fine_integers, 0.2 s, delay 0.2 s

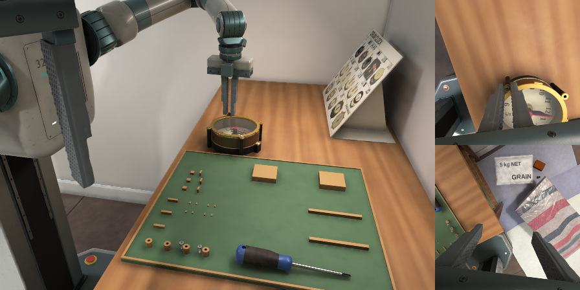R 428 -486 348, 0 0 -100, -58 -81 0, 92. L 448 327 81, -1 0 -100, 100 -8 -1, 13. Base. Camera 626 -665 508, -19 86 -48, 98 21 0
42766,-48619,34759,29897,-9645,-30,9182,44824,32734,8072,-23100,-21251,91,1282,0,0,0

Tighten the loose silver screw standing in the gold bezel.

42771,-48603,34762,29904,-9649,-35,9182,44830,32690,7991,-29014,-12093,151,0,-1,-13,-2
